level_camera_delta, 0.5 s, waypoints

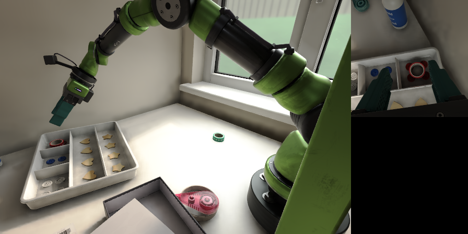R -340 223 485, -56 78 -29, -46 0 89, 59. Camera 1075, 1 41 91, 100 -2 0

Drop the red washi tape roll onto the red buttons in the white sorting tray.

R504488495500500500535
